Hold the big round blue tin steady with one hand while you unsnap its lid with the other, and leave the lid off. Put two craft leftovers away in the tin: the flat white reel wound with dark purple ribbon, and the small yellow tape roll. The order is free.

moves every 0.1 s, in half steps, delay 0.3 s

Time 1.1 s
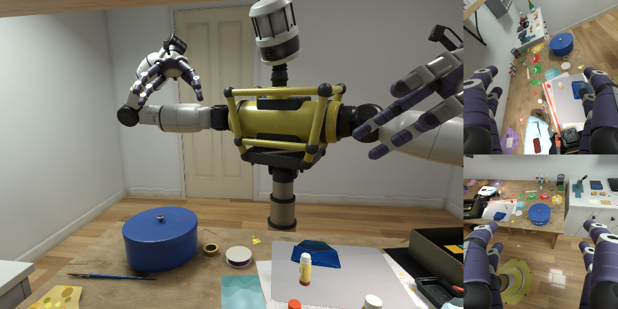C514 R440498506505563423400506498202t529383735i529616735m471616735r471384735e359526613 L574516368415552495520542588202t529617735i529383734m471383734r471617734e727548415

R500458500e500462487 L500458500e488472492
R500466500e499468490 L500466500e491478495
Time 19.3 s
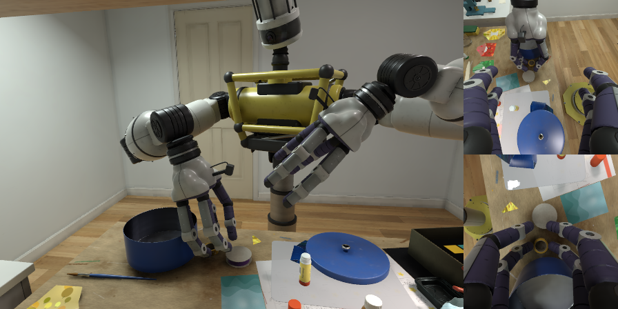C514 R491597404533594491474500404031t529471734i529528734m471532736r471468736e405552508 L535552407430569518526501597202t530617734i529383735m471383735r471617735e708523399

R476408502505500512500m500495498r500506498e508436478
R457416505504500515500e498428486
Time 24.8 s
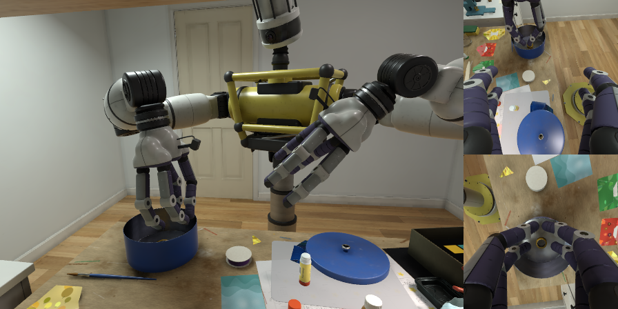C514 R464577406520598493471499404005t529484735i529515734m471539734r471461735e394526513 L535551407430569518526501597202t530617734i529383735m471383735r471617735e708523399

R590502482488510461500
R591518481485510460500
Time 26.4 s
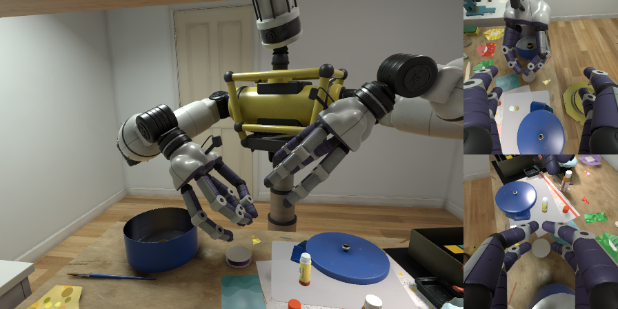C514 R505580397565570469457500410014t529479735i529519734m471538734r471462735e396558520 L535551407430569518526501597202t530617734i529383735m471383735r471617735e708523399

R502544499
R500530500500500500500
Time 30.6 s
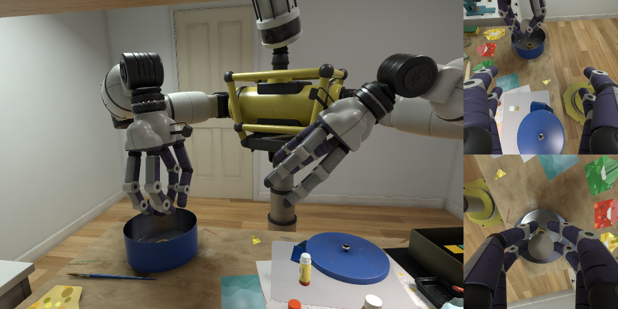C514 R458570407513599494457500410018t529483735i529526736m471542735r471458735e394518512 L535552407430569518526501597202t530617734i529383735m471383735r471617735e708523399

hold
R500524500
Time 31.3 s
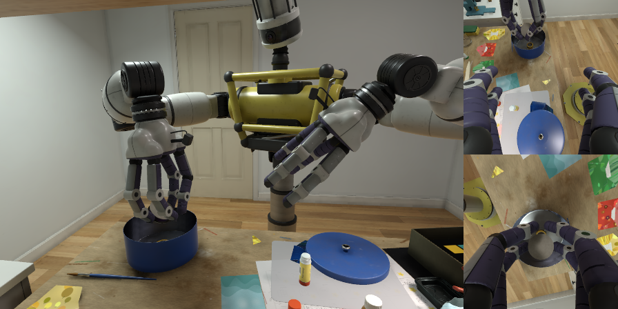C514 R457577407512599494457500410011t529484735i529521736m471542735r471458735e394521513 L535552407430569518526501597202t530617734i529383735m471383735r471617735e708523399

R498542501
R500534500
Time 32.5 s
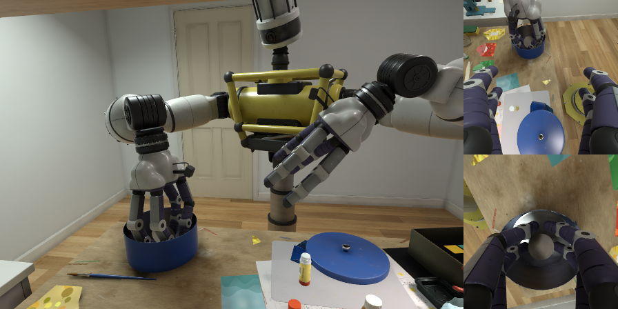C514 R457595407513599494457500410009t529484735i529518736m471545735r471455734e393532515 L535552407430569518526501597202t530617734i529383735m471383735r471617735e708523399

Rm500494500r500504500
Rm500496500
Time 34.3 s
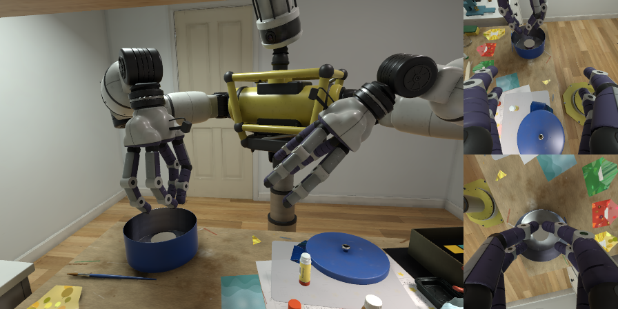C514 R457567407513599494457500410006t529484735i529515734m471549735r471451735e394517512 L535552407430569518526501597202t530617734i529383735m471383735r471617735e708523399

hold
R482494507498500494500t500477500i500524500m500490500r500510500
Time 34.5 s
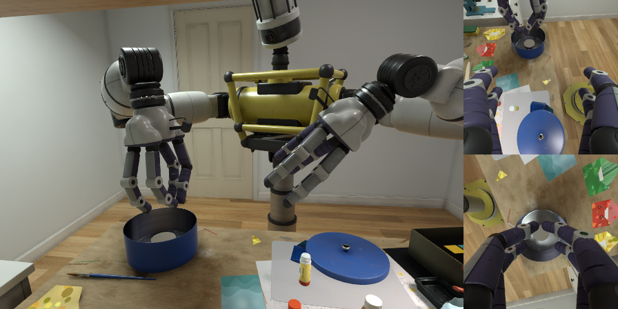C514 R457567407513599494457500410006t529484735i529515734m471549735r471451735e394517512 L535552407430569518526501597202t530617734i529383735m471383735r471617735e708523399

R466484515494500487500t500465500i500535500m500502500r500498500
R445474525490500479500t500459500i500543500m500516500r500484500
R433468532488500473500t500463500i500540500m500530500r500470500
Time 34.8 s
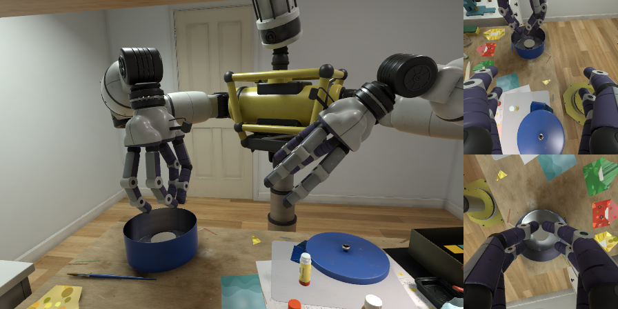C514 R457567407513599494457500409007t529483735i529516734m471549735r471451735e394517512 L535551407430569518526501597202t530617734i529383735m471383735r471617735e708523399

R425466534487500469500t500464500i500538500m500536500r500464500
R421466537486500468500t500463500i500538500m500537500r500463500
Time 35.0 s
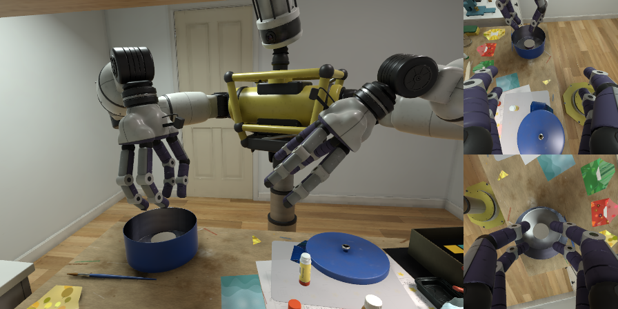C514 R453565408518598491457500410060t529456735i529541735m471547735r471453735e391519515 L535551407430569518526501597202t530617734i529383735m471383735r471617735e708523399

R423466536487500469500t500464499i500537499m500537499r500464499
R429468533488500471500t500471499i500527500m500527500r500473500
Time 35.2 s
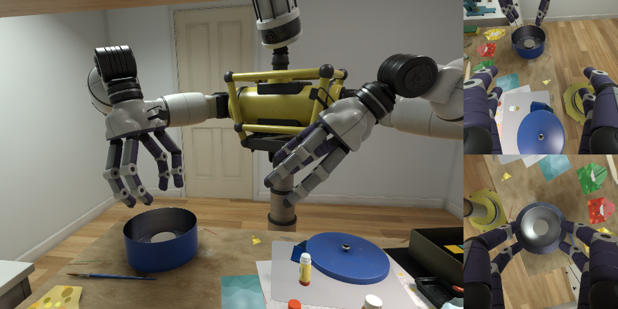C514 R447562412527595487457499410110t529431735i529567735m471567735r471433735e385521523 L535552407430569518526501597202t530617734i529383735m471383735r471617735e708523399

R444476526489500475500i500519499m500519499r500481499
R457484520493500482500
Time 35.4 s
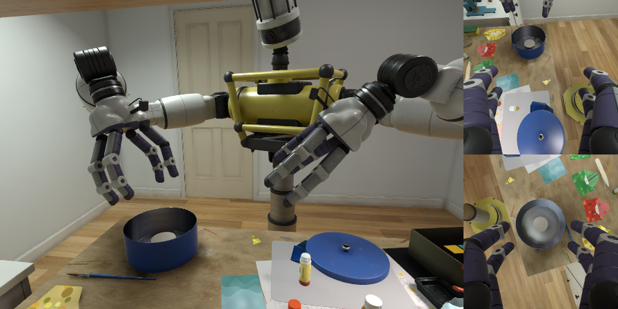C514 R439558415538591482458499409160t529406736i529591736m471592736r471408735e378525533 L535551407430569518525501597202t530617734i529383735m471383735r471617735e708523399

R478492511497500490500t500498500
hold
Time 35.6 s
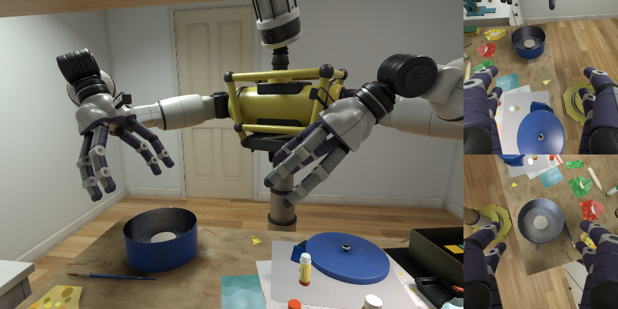C514 R432554418546586477457499410199t529386735i529611735m471611735r471389735e374529542 L535551407430569518525501597202t530617734i529383735m471383735r471617735e708523399

R502500499
hold
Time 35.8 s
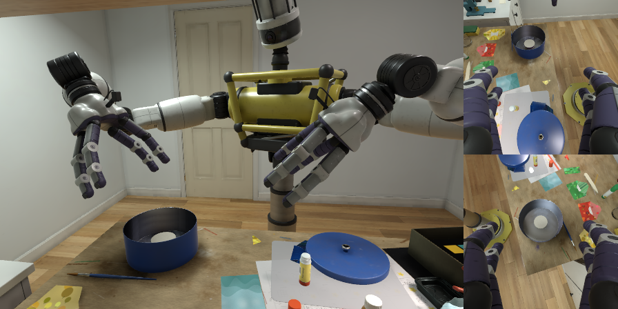C514 R428552420551582475457499410202t529384735i529617734m471617734r471384734e371532547 L535551407430569518526501597202t530617734i529383735m471383735r471617735e708523399

hold
hold
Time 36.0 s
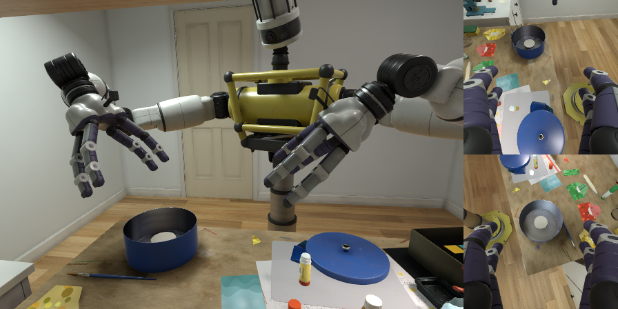C514 R428552420552582475457500409202t529383734i529617734m471617734r471383734e371532548 L535551407430569518526501597202t530617734i529383735m471383735r471617735e708523399

hold
hold
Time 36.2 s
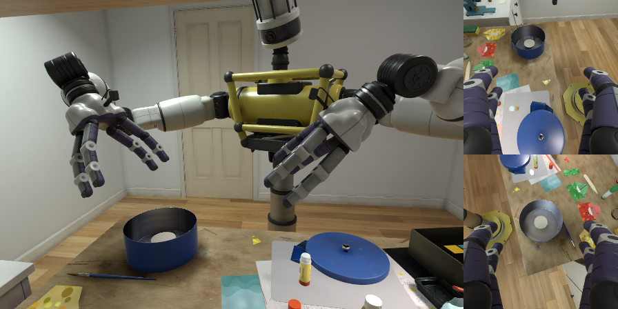C514 R428552420552582475457500409202t529383734i529617734m471617734r471383734e371532548 L535551407430569518526501597202t530617734i529383735m471383735r471617735e708523399

hold
hold
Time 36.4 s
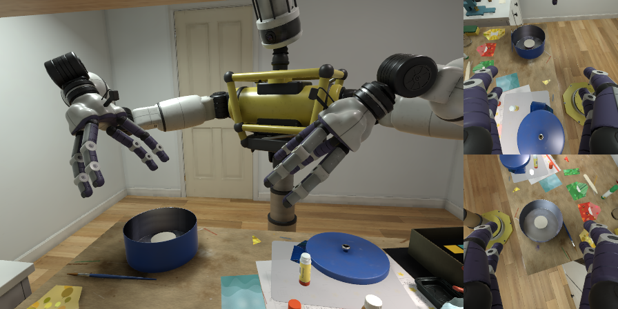C514 R428552420552582475457500410202t529383734i529617734m471617734r471383734e371532548 L535552407430569518526501597202t530617734i529383735m471383735r471617735e708523399

hold
hold
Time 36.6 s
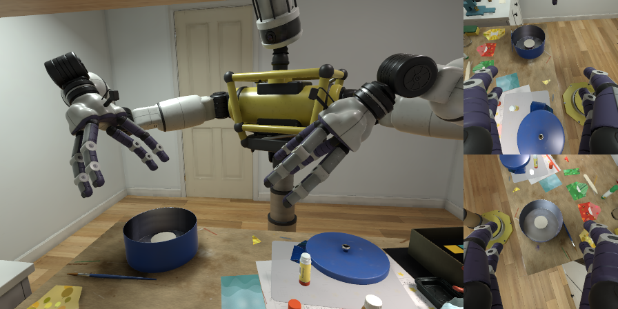C514 R428552420552582475457500410202t529383734i529617734m471617734r471383734e371532548 L535551407430569518526501597202t530617734i529383735m471383735r471617735e708523399

hold
hold
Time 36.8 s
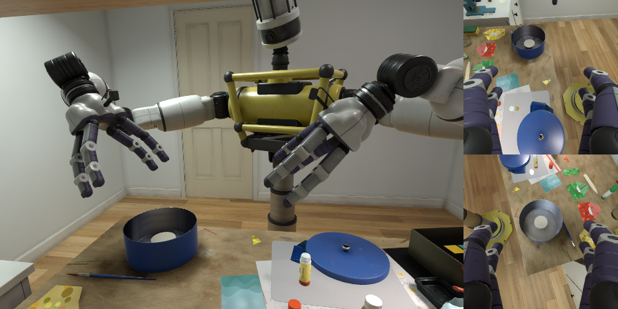C514 R428552420552582475457500410202t529383734i529617734m471617734r471383734e371532548 L535552407430569518526501597202t530617734i529383735m471383735r471617735e708523399

hold
hold
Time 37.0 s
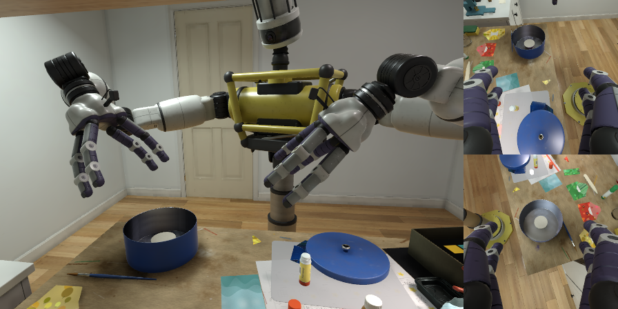C514 R428552420552582475457500410202t529383734i529617734m471617734r471383734e371532548 L535551407430569518526501597202t530617734i529383735m471383735r471617735e708523399

done
